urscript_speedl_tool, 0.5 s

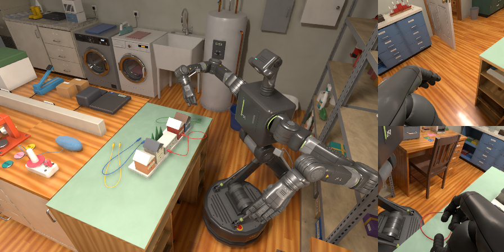R 63 803 1231, 40 91 1, 6 -1 -100, 11, tips 17 28 106, 18 66 108, 7 43 74, -10 41 66, -22 39 60. L 267 732 465, -32 91 26, 64 0 77, 96, tips 15 12 123, 21 -106 124, 4 -106 125, -13 -107 122, -28 -104 102. Base. Camera 1865, 1 63 78, 100 -2 0

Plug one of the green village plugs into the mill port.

speedl(in_tool([-0.045, -0.062, 0.127, -0.13, 0.11, 0.28]), a=5) # right
rq_move(225) # right
set_thumb([0.000, 0.000, 0.000]) # right
set_index([0.000, 0.000, 0.000]) # right
set_middle([0.000, 0.000, 0.000]) # right
set_ring([0.000, 0.000, 0.000]) # right
set_little([0.000, 0.000, 0.000]) # right
speedl(in_tool([0.000, 0.000, 0.000, 0.00, 0.00, 0.00]), a=5) # left
rq_move(0) # left
set_thumb([0.000, 0.000, 0.000]) # left
set_index([0.000, 0.000, 0.000]) # left
set_middle([0.000, 0.000, 0.000]) # left
set_ring([0.000, 0.000, 0.000]) # left
set_little([0.000, 0.000, 0.000]) # left
set_base([0.000, 0.000, 0.000])
